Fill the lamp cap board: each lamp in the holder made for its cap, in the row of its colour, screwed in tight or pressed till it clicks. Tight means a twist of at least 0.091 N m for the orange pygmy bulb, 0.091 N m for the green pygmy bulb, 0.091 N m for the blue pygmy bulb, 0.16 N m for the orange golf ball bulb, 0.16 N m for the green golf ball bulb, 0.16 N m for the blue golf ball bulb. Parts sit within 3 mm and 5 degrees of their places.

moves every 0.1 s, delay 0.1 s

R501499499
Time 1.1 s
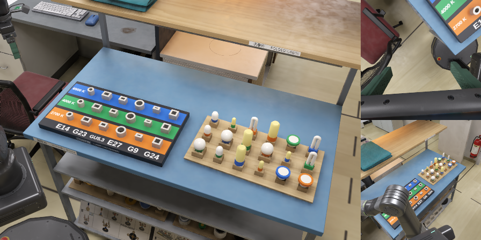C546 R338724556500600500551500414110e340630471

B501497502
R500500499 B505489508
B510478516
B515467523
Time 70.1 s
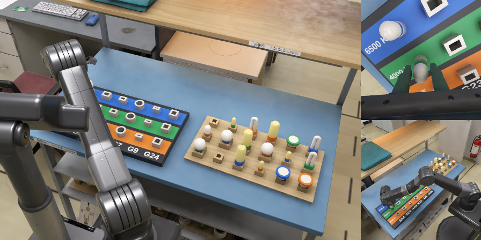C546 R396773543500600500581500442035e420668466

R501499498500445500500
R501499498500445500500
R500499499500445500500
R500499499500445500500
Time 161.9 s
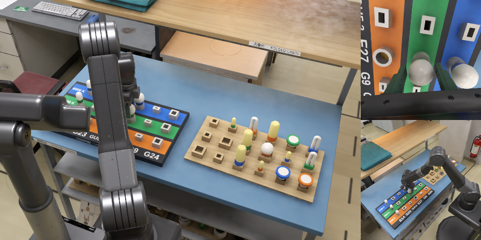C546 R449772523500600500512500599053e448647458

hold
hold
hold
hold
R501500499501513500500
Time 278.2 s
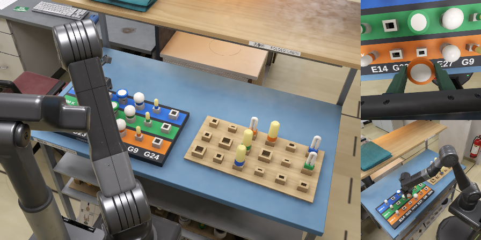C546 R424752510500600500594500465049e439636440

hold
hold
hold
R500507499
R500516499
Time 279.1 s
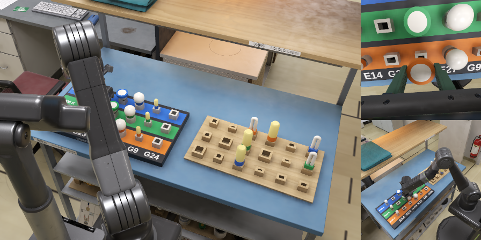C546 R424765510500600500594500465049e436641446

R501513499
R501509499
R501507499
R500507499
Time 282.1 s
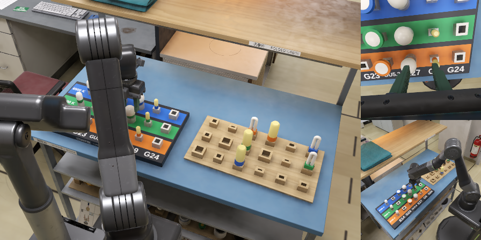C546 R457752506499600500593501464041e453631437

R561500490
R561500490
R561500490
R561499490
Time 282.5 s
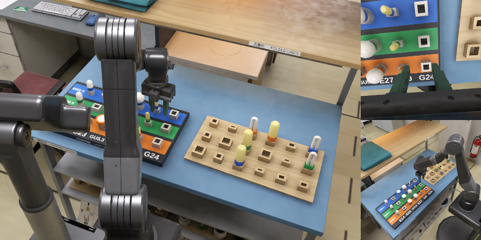C546 R483752502499600500593501464041e464630436

R561499490
R561500490500501499500
R561500490
R561500491
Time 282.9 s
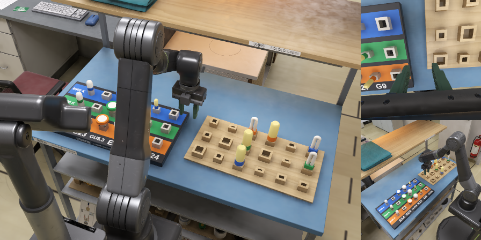C546 R510752499499600500593501463041e476631437

R561500490
R561500490
R561499490
R560499490
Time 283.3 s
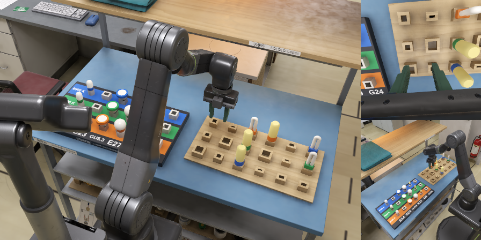C546 R541752495499600500593501463041e493636439

R560500490500501499500
R560500490
R560500490
R560500490
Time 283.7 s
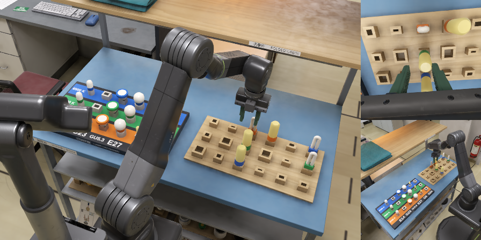C546 R567752492500600500593500462041e507644441

R559500490
R559501491501501499500
R559502491503501499500
R560503491505500498500
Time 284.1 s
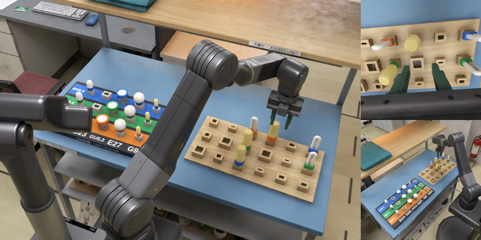C546 R591752489500600501592501462041e519651442

R560504492507500496500
R554504493508501496500
R545504494507501497500
R532503496505500497500
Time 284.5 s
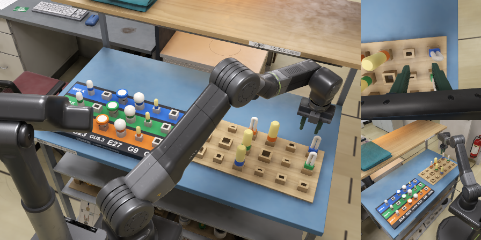C546 R618755486504599512592502461041e537667440

R519501498503500498500
R509499499
R503499499501500499500
hold
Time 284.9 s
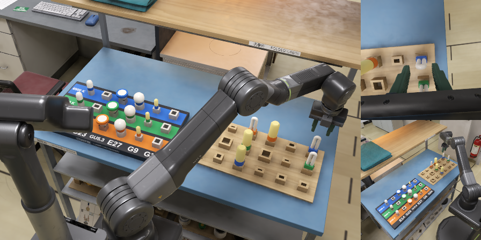C546 R624755485505599515592501461041e540670440

hold
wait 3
R497499500
hold
R497498500
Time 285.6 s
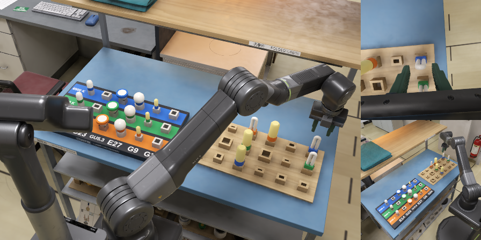C546 R624756485505599515592501461041e540670439

R498498500
hold
R499500500
R499507499498500500500
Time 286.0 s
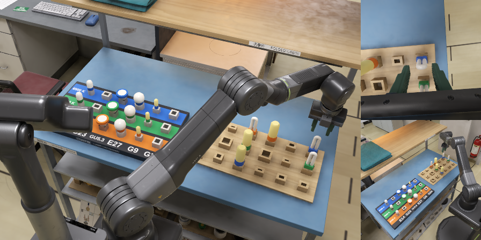C546 R624755485505599515592501461041e540670440

R498516499496500501500
R498521498494500502500
R498520497493500503500
R498519497493500503500
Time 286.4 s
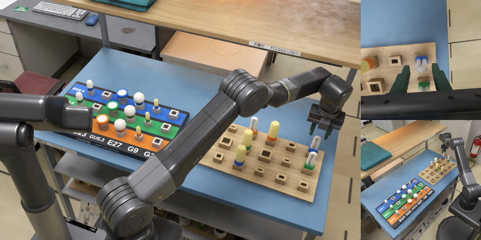C546 R624762485504599510592500461041e541674442

R498518498493500503500
R498518499
R499518499498500500500
R499513498
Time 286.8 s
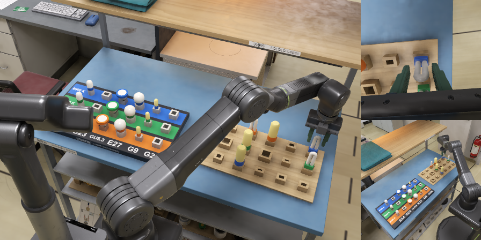C546 R623770485500600501592501461041e544683446

R498508499
hold
hold
R499498500500500500460
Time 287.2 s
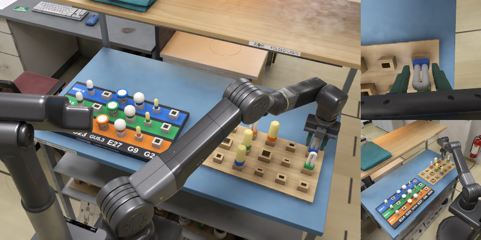C546 R623775484500600500592500461041e544685446

hold
hold
hold
hold
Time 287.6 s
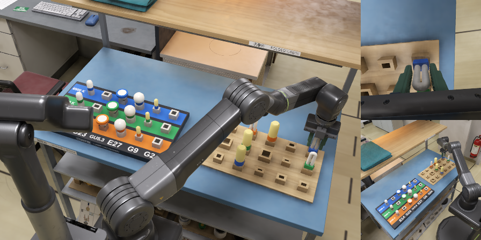C546 R623774484500600500592500461025e544685446

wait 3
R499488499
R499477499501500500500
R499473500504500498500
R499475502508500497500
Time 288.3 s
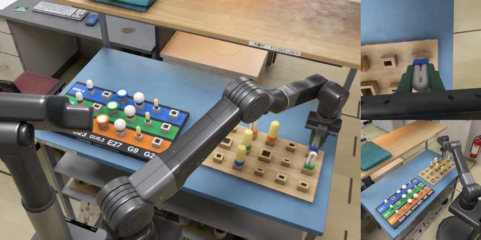C546 R624768484500600501592500461025e543680445

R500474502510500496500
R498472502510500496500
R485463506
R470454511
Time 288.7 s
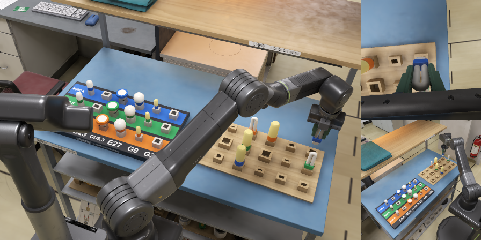C546 R624759485505599513592501462026e540671440

R456459516499500500500
R447472518498500501500
R441484520497499501500
R439492521497499501500
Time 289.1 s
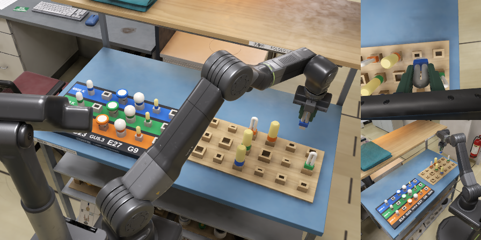C546 R606743492505599514592500461025e526656440

R439496521497500502500
R439498521497500502500
R438499521497499502500
R438499521497499502500
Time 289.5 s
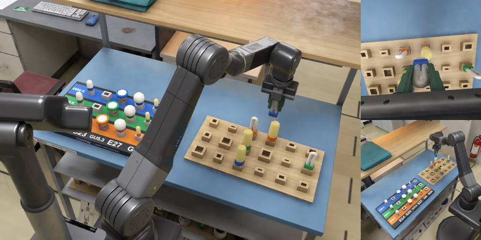C546 R580741501504600509593500462025e511646442

R439499521496500502500
R439499521496500501500
R438499521497500502500
R438499521497500502500
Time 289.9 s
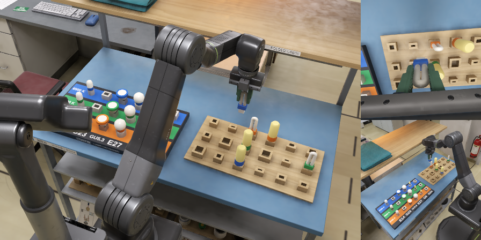C546 R553741510502600503593499463025e497641445

R439499521
R440499521499499501500
R440499521
R439500522
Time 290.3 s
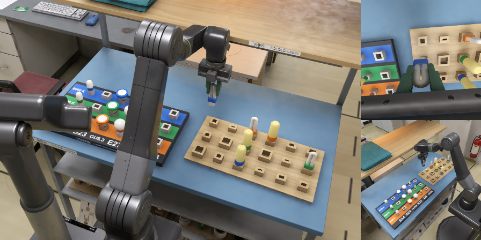C546 R526741519500600500593500463025e485639447

R439499522
R440499521
R440499521
R440499522
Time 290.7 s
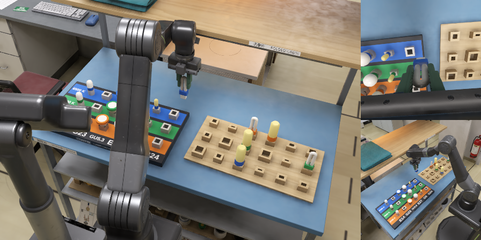C546 R496741529500600500593500463025e469640451

R440499522
R440500522501499500500
R440501521
R441502521
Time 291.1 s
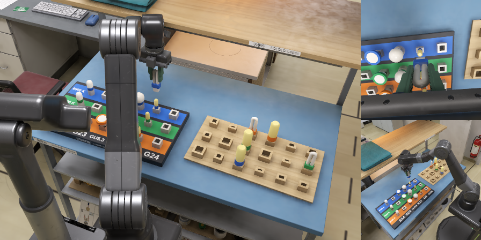C546 R472741537501600500593499464025e460642454

R441505521500500501500
R441507521
R441509521
R443510520
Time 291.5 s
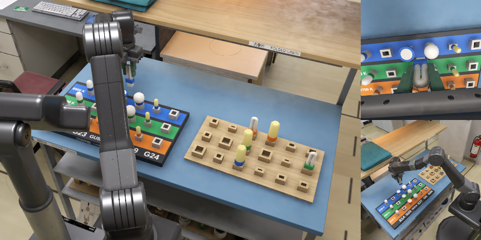C546 R446743547500600500593499464025e448649461

R452510517501499501500
R463509513
R476506508
R486504504500500500500
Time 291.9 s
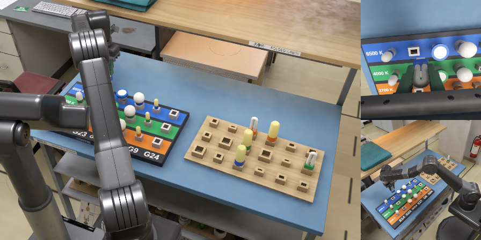C546 R423748555500600500594500465025e436661468

R494501501
hold
hold
hold
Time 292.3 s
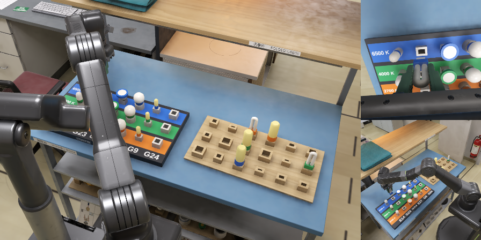C546 R420749556500600500594500465025e434662468

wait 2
R501499498
R502499498
R502499498
hold
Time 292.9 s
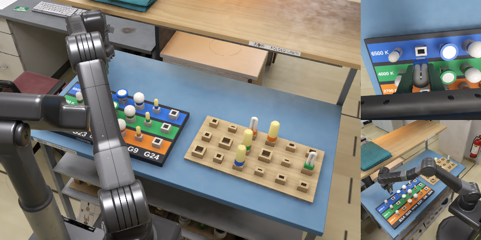C546 R420749555500600500594500465025e435662468

hold
R501513500502500499500
R501526500504500499500
R501525500
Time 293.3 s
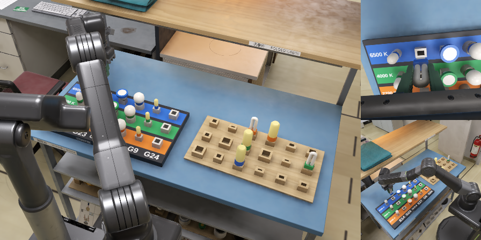C546 R421754556501600502594500465025e434662468

R501515499
R501508498
R501504499
R501501499
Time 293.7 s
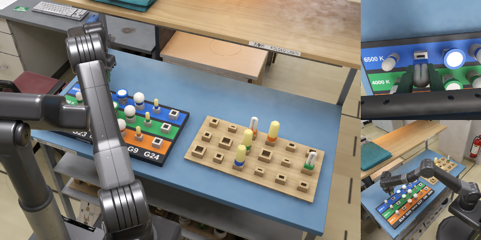C546 R421760556501600503594500465025e434664470

hold
R500499498
hold
hold
hold
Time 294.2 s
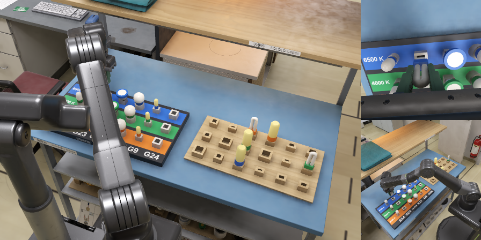C546 R421761556501600503594500465025e434664470

R501500499
R501501499
R501502499
R501502499
R501502499
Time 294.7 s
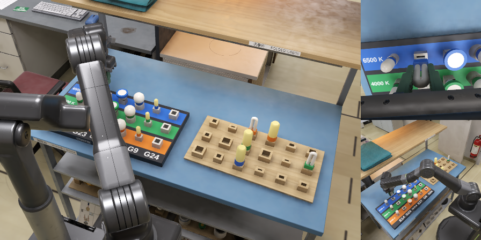C546 R421762556501600503594500465025e434665470

R501503499
R500505498
R500506498
hold
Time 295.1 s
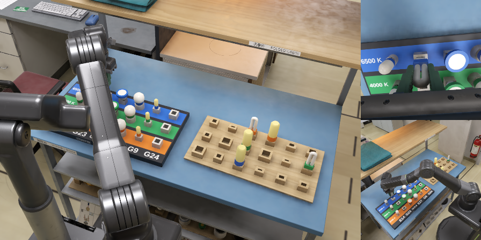C546 R421764556501600503594500465025e433666471

hold
R501499499
hold
R501500499
R500505499
R500512498
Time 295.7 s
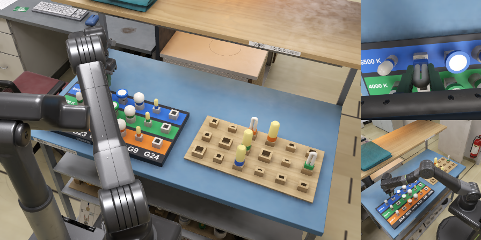C546 R421765556501600503594500465025e433666471

R501515498
R501512499
R501503498
R501497498
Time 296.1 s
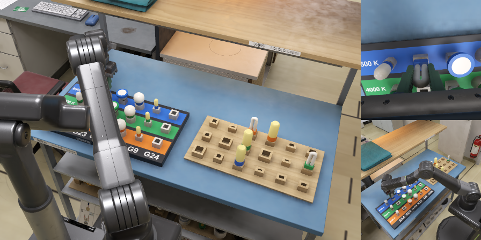C546 R421769556501600503594500465025e433668472

R501495498
hold
hold
R501495498501500500515
hold
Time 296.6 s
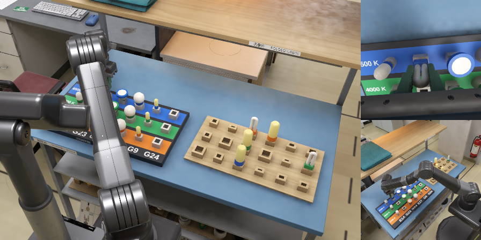C546 R421769556501600503594500465025e433668472

hold
hold
R500493500
R500483500
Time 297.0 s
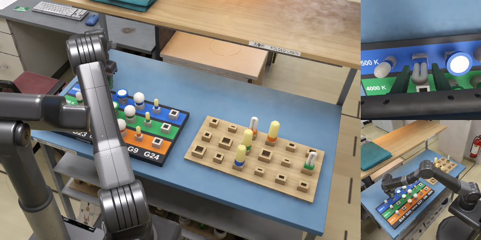C546 R421767556501600504594500465040e433667471

R500470499500500500500
R500459498
R510456494
R527458486
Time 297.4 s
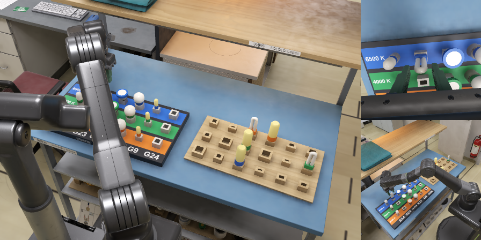C546 R421753556501600504594500465040e435660467

R543467478
R551478473499500500500
R555489472
R557495472
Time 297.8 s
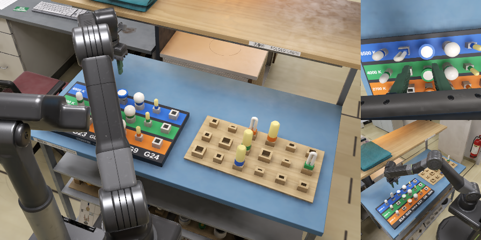C546 R437742548501600503594500465040e444649460

R558498471
R558499470500501500500
R557499470
R557499471
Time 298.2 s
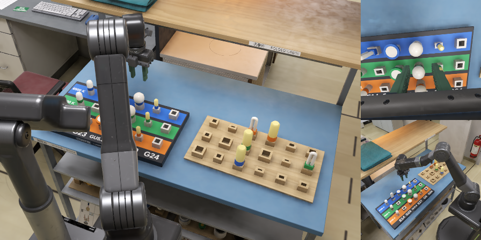C546 R463741537501600503593501464040e456641452

R557499471499500500500
R558499471
R558499471499501499500
R557499470
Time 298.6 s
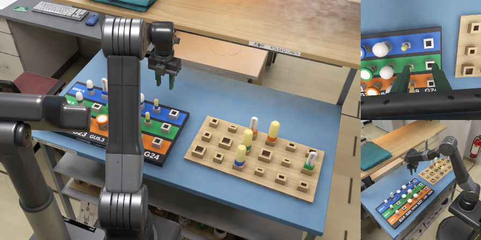C546 R491741523500600502593501464040e470635444

R557499471
R557499471
R557500471
R556499471
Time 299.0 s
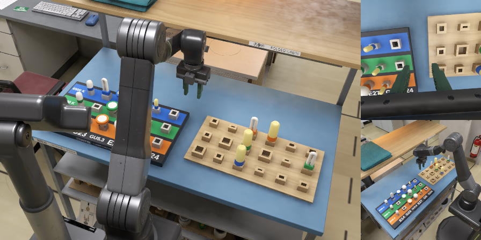C546 R517741511500600502593500463040e481634440

R556499471499501500500
R557499471
R557500472
R557499472
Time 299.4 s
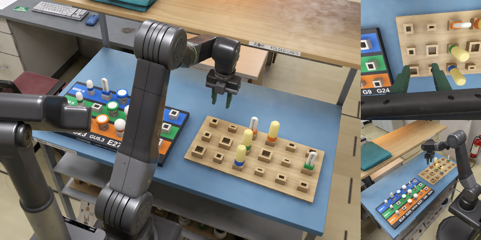C546 R539741501500600502593501463040e490634438

R556500471
R556500471
R556501471
R556503471499501500500
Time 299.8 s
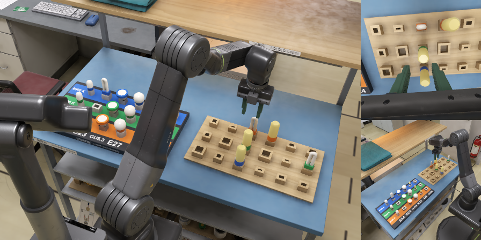C546 R564741489500600502593501463040e502638436

R556507472
R555512472
R554515472
R553518473
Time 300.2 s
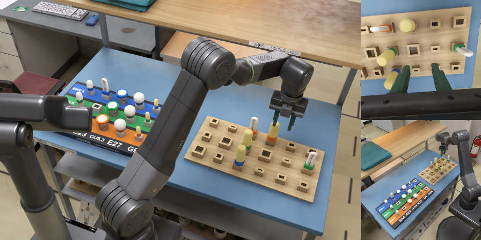C546 R590744478499600501592501462040e518646435

R547519476
R538518480
R527514486
R516509491499501499500
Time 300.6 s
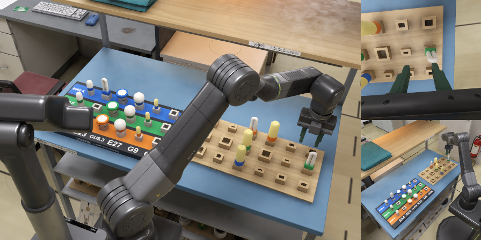C546 R613754467499600501592501462040e535659433

R507504495
R502501498
hold
hold
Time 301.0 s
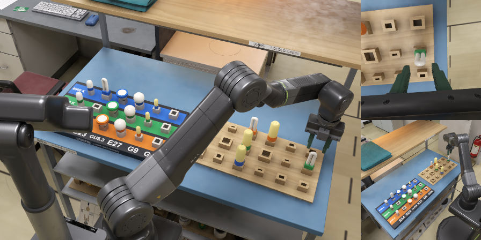C546 R616756465500600500592500461040e537661433

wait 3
R497498500
R496498500
hold
hold
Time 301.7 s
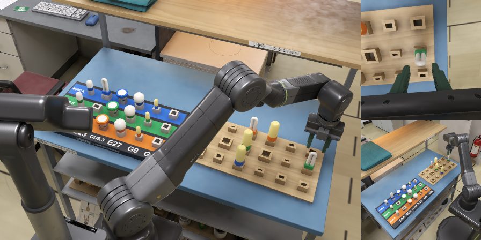C546 R615755465500600500592500461040e536660433

R499509500
R499520500
R499530500
R499534499
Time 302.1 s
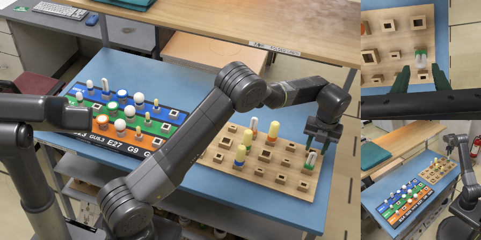C546 R616760466500600500592500461040e537662434

R499530499
R499521499
R498511500
R498506500501500500460
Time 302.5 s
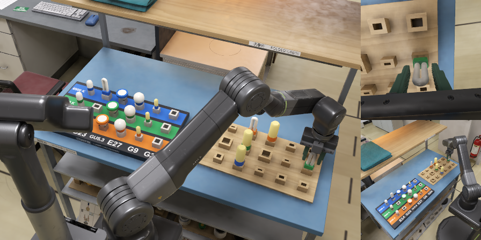C546 R616773465500600500592500461040e541668436

hold
hold
hold
hold
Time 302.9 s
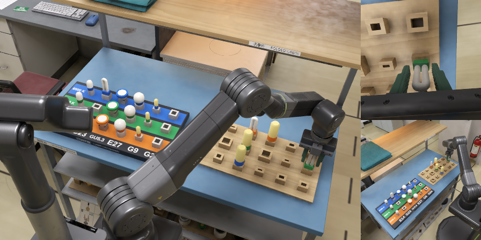C546 R616775466500600500592501461034e541669436

hold
R499497499
R499488499
R499476499
